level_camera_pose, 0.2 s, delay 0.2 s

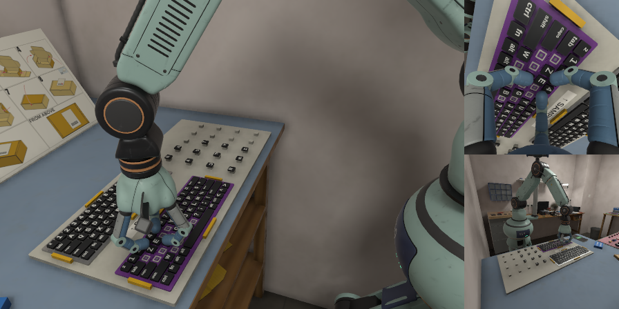R -140 420 410, 0 100 0, -95 0 32, 26, tips 0 -21 132, 18 10 132, -18 10 132. Base. Camera 435, -1 52 85, 100 2 0
R465605353500600500405500532026t500500500i500500500m500500500 B500500500

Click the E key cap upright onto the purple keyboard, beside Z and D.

R466603353502600502405502532026m500499500
